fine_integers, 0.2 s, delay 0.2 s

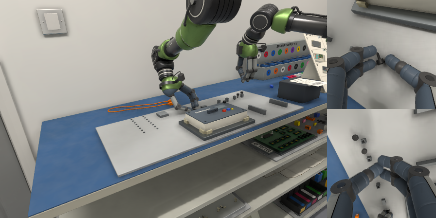R 472 -97 105, 0 0 -100, -99 14 0, 0, tips 0 -6 145, 12 3 146, -12 3 146. L 504 149 28, -45 -49 -74, -31 87 -39, 13, tips 0 14 144, 12 -16 147, -12 -16 146. Base. Camera -103 566 308, 84 -41 -36, -46 -89 -7
47196,-9737,10537,-20639,23665,-45,0,0,-590,14499,1152,325,14623,-1151,302,14637,50410,14922,2774,2613,-25041,6360,1275,0,1398,14372,1152,-1571,14651,-1152,-1601,14636,0,0,0

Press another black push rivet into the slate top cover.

47389,-9726,10479,-20644,23674,-22,0,0,-399,14427,1152,213,14571,-1152,192,14590,50502,14747,2335,2625,-25079,6414,261,0,1052,14512,1152,-709,14651,-1151,-912,14635,18,3,-2
